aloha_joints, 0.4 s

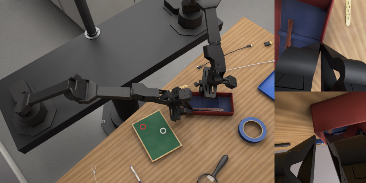R joints 56 62 41 -9 29 11, 480 135 50, 48 58 -66, -78 63 -1, 17. L joints 27 28 93 14 63 71, 435 234 45, -14 -17 -98, -78 62 0, 2. Camera 807 -236 1147, -44 18 -88, 55 83 -10
[0.464, 0.486, 1.623, 0.242, 1.093, 1.245, 0.03, 0.985, 1.075, 0.716, -0.159, 0.511, 0.187, 0.26]

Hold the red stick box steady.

[0.464, 0.486, 1.623, 0.242, 1.093, 1.245, 0.00, 0.985, 1.081, 0.717, -0.152, 0.519, 0.187, 0.32]
